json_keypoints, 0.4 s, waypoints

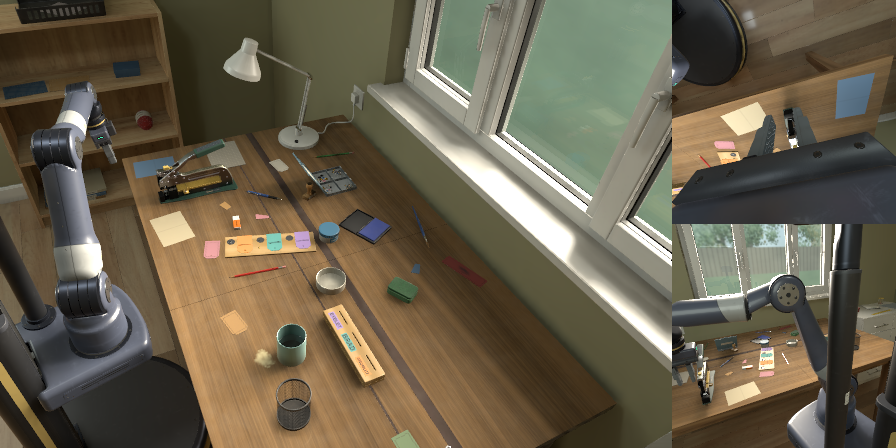R 309 448 960, 15 -4 -99, 19 98 -1, 28. Base. Camera -12 -1048 1929, 49 57 -66, 79 -61 5
{"arm": {"points": [291.0, 452.6, 1079.0, 303.9, 423.9, 960.7, 313.2, 471.2, 960.1]}, "base": [0.0, 0.0, 0.000]}

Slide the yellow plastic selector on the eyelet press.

{"arm": {"points": [291.2, 452.3, 1049.9, 304.0, 423.6, 931.6, 313.3, 470.9, 931.0]}}
